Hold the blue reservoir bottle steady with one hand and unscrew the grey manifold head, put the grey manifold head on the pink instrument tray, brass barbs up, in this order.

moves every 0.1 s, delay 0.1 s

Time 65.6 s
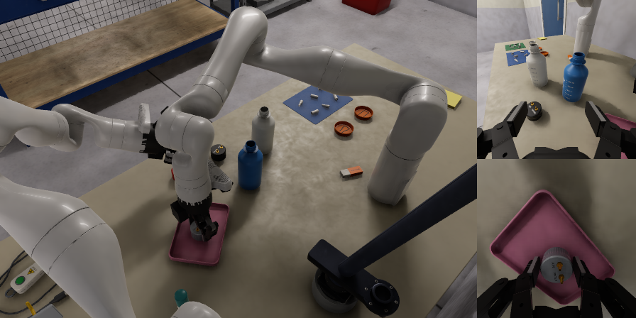C547 R476695370500600500562500421070e504608443 L477670417590537521522500402085e407588342

hold
hold
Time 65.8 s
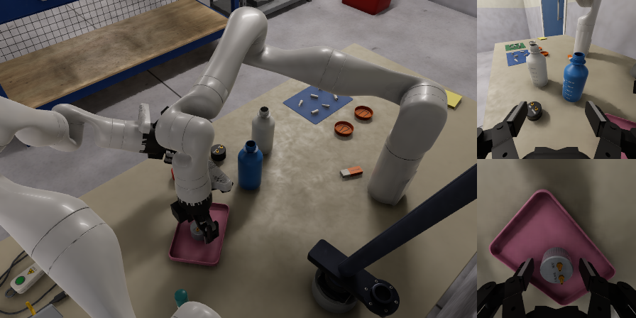C547 R476695370500600500562500422070e504607443 L477670417590537521522500402085e407588342

hold
hold
R500499501
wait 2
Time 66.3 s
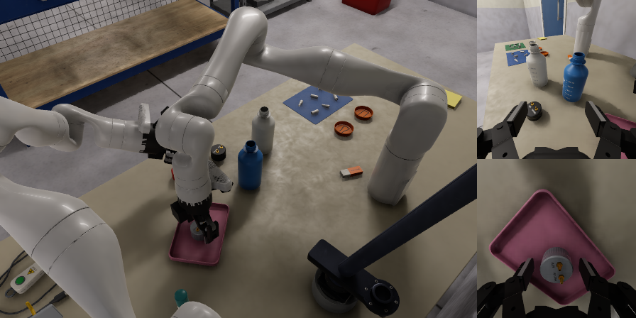C547 R476695370500600500562500422070e504607443 L477670417590537521522500402085e407588342

hold
R500488500500500500503e501496500
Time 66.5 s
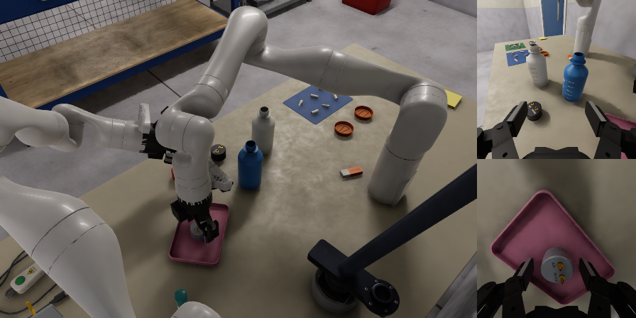C547 R476694370500600500562500422070e504607443 L477670417590537521522500402085e407588342

R500475500500500500509e503488500
R499461500e505477499
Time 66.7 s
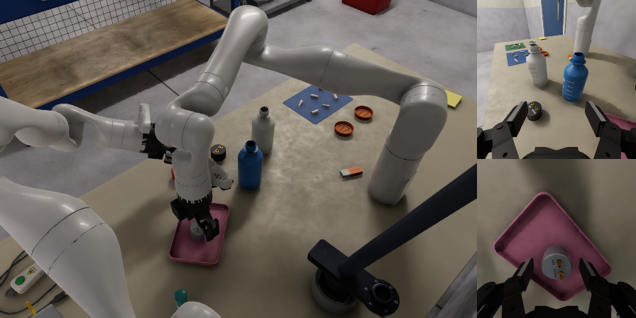C547 R476689370500600500562500422079e505605443 L477670417590537521522500402085e407588342

R500454500500500500504e507473497
R500450500e508471496
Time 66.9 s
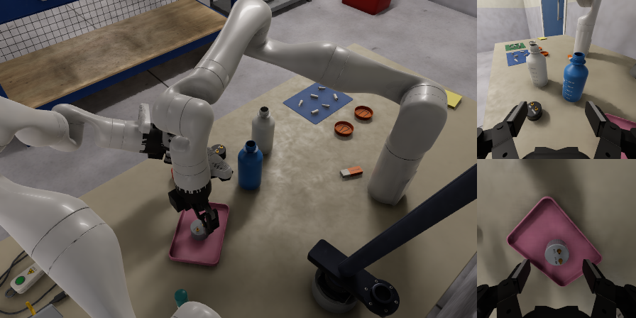C547 R476679370499600500562500422083e506599443 L477670417590537521522500402085e407588342

R500455501e507475495
R500465500
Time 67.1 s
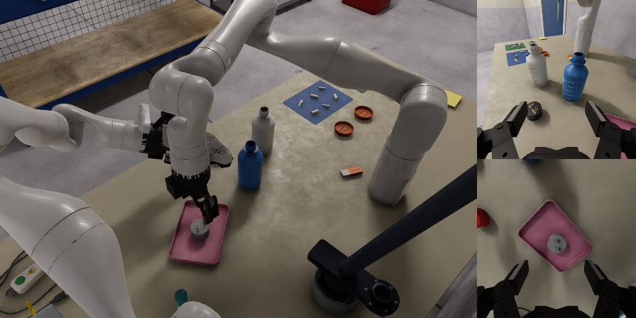C547 R476669370499600500562500422083e508593442 L477670417590537521522500402085e407588342

R500476500
R500489499
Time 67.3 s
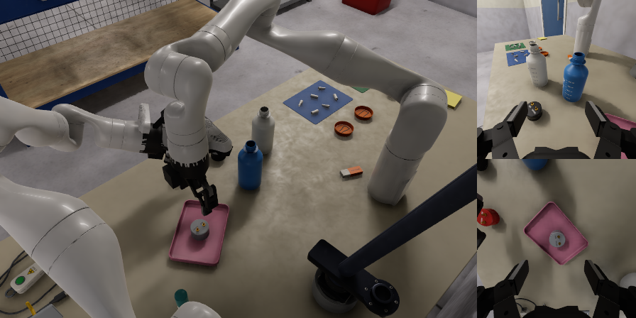C547 R476663370499600500562500422083e509589442 L477670417590537521522500402085e407588342

R500497500
hold
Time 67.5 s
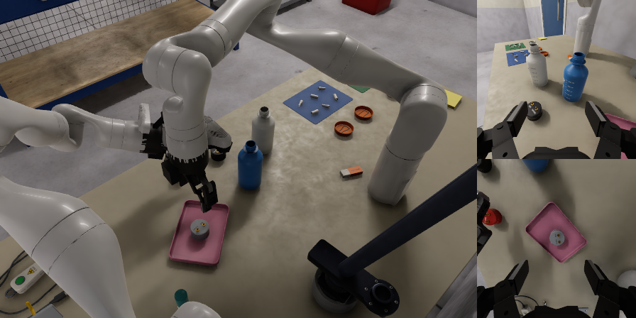C547 R476662370500600500562500422083e509589441 L477670417590537521522500402085e407588342

hold
R500500500
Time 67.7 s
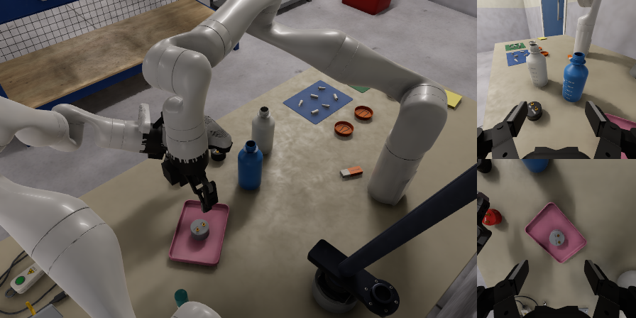C547 R476662370500600500562500422083e509589441 L477670417590537521522500402085e407588342

hold
hold
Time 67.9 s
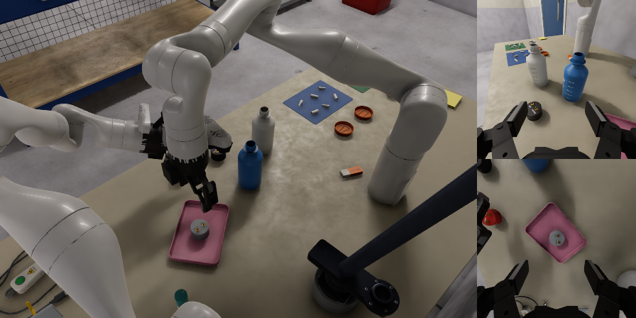C547 R476662370500600500562500422083e509589441 L477670417590537521522500402085e407588342

hold
hold
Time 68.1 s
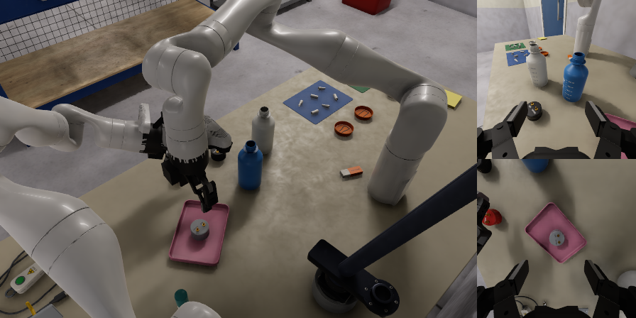C547 R476662370500600500562500422083e509589441 L477670417590537521522500402085e407588342

hold
hold
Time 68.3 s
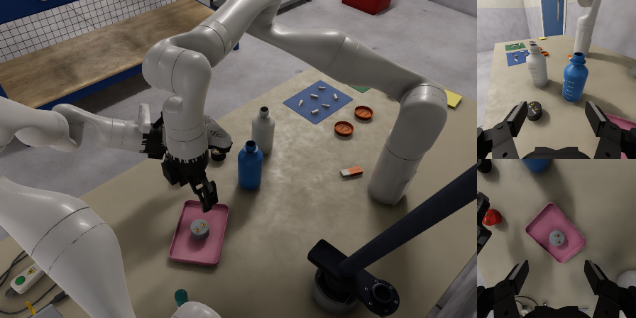C547 R476662370500600500562500422083e509589441 L477670417590537521522500402085e407588342

done
